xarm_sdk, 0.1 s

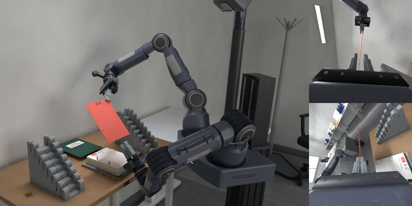R 501 -268 351, 24 83 -50, 44 -55 -71, 0. L 449 -91 180, 44 -55 71, 44 -56 -70, 18. Base. Camera 718 1175 746, -29 -92 -27, -95 29 4
right.set_servo_cartesian([501.0, -267.5, 350.7, -124.9, -29.9, 2.8])
right.set_gripper_position(3)
left.set_servo_cartesian([448.7, -91.3, 180.0, -44.6, 0.0, -141.7])
left.set_gripper_position(143)
base.move(0.0, 0.0, 0.0)

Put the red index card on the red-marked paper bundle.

right.set_servo_cartesian([500.9, -267.8, 350.6, -125.0, -29.9, 2.8])
right.set_gripper_position(2)
left.set_servo_cartesian([456.2, -99.9, 192.1, -44.5, -0.1, -141.7])
